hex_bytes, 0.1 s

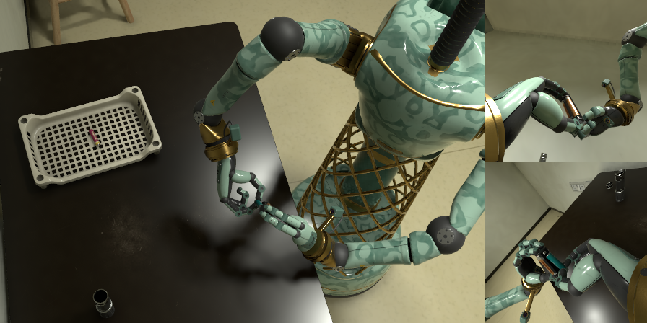R 121 1026 474, 87 34 -36, -49 52 -70, 1, tips 15 28 90, 16 46 92, 6 37 54. L 135 1007 455, -86 -17 48, 11 86 50, 49, tips 13 -8 105, 18 -69 105, 3 -70 105. Camera 1172, 8 87 48, 100 -9 0

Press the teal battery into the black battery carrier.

8127F58048038157EEFFF800800800800800800800800800800800800800800800940800800800800800800800800800
